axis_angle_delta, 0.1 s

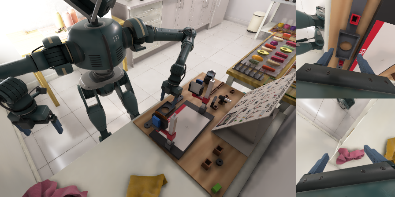R 351 -371 1018, 1 0 -100, 50 87 0, 110. L 363 229 841, 6 -25 -97, 97 23 0, 73. Base. Camera 854 -231 1544, -59 39 -71, 55 84 0

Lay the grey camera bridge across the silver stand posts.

right position: 0.0 0.0 0.0
left position: 0.0 -0.1 -0.9; rotation: 0.09 0.09 -0.99 0.8
